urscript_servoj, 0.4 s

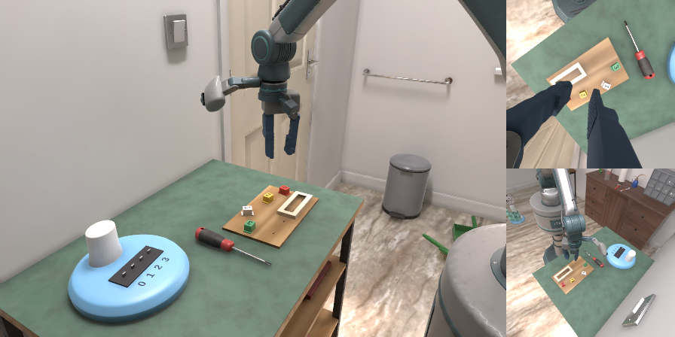R joints 4 40 92 -1 49 27, 626 -44 189, -2 -1 -100, 51 86 -2, 32. Torso joints 246. Base. Camera 29 568 551, 67 -61 -43, -67 -74 1
servoj([0.0695, 0.6963, 1.5980, -0.0130, 0.8606, 0.4777])
rq_move(165)
set_torso([0.246])
set_base([0.000, 0.000, 0.0000])

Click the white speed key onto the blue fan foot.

servoj([-0.0049, 0.9341, 1.4228, -0.0095, 0.7901, 0.7024])
set_base([0.000, 0.000, 0.0001])
